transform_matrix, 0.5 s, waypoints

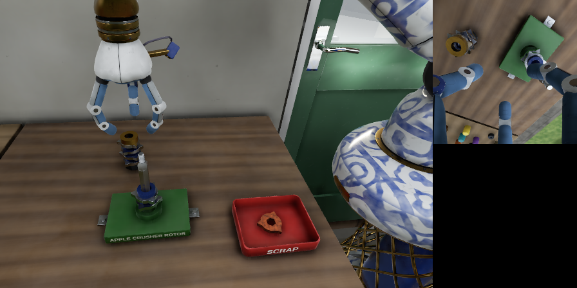R 638 -55 196, 1 0 -100, 0 100 0, 62, tips 0 -39 147, 34 20 147, -33 20 147. Base. Camera 562 390 478, -15 -78 -61, -99 14 6
matrix: -1.000 0.004 0.006 0.638 0.004 1.000 0.003 -0.055 -0.006 0.003 -1.000 0.196; gripper: 0.062; thumb: 0.000 -0.039 0.147; index: 0.034 0.020 0.147; middle: -0.033 0.020 0.147
base: 0.000 0.000 0.000

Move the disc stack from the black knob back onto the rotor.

matrix: -0.827 0.561 0.011 0.657 0.561 0.828 0.003 -0.119 -0.008 0.008 -1.000 0.157; thumb: 0.000 -0.038 0.146
